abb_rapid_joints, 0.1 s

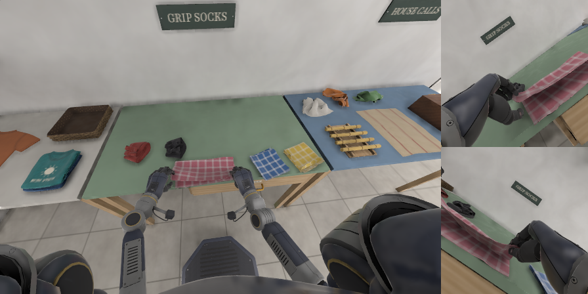R joints -22 -28 3 99 27 15 -23, 427 -107 864, 71 18 -68, 67 13 73, 0, tips 15 43 125, 22 52 126, 6 48 126, -12 47 121, -28 49 109. L joints 16 -24 0 105 72 -32 -76, 434 182 865, 56 -19 -81, -79 17 -59, 31, tips 15 -23 125, 21 -70 126, 4 -70 125, -13 -71 122, -27 -73 109. Torso joints 637. Base. Camera 105 -9 1491, 61 -7 -79, -12 -99 0
T_ROB_R: MoveAbsJ [-21.8,-27.9,2.6,98.6,26.8,14.7,-22.5], vmax, fine, tool0;
T_ROB_R: g_MoveTo 0.0;
T_ROB_R: Set_thumb [15.2,42.6,124.5];
T_ROB_R: Set_index [21.7,51.7,126.1];
T_ROB_R: Set_middle [5.6,48.4,125.6];
T_ROB_R: Set_ring [-12.0,46.6,121.5];
T_ROB_R: Set_little [-27.7,49.0,109.3];
T_ROB_L: MoveAbsJ [16.0,-24.0,0.3,105.3,72.1,-32.0,-76.2], vmax, fine, tool0;
T_ROB_L: g_MoveTo 31.5;
T_ROB_L: Set_thumb [15.2,-23.3,124.6];
T_ROB_L: Set_index [21.1,-69.6,125.5];
T_ROB_L: Set_middle [3.9,-70.0,125.0];
T_ROB_L: Set_ring [-12.6,-70.7,121.8];
T_ROB_L: Set_little [-27.5,-72.6,109.1];
Set_torso [636.6];
Set_base [0.0,0.0,0.0];

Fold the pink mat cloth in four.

T_ROB_R: MoveAbsJ [-19.5,-25.3,3.8,102.0,27.5,5.5,-23.1], vmax, fine, tool0;
T_ROB_R: g_MoveTo 0.2;
T_ROB_R: Set_thumb [19.0,75.6,106.8];
T_ROB_R: Set_index [18.4,29.8,115.8];
T_ROB_R: Set_middle [4.6,39.2,120.3];
T_ROB_R: Set_ring [-12.5,47.5,121.5];
T_ROB_R: Set_little [-27.5,49.3,109.3];
T_ROB_L: MoveAbsJ [16.1,-22.3,-0.6,106.3,67.6,-32.3,-71.0], vmax, fine, tool0;
T_ROB_L: g_MoveTo 31.3;
T_ROB_L: Set_thumb [15.0,-22.6,124.6];
T_ROB_L: Set_index [21.0,-69.9,125.5];
T_ROB_L: Set_middle [3.9,-70.1,125.0];
T_ROB_L: Set_ring [-12.6,-70.8,121.8];
T_ROB_L: Set_little [-27.4,-72.9,108.9];
Set_base [-0.1,0.1,0.0];
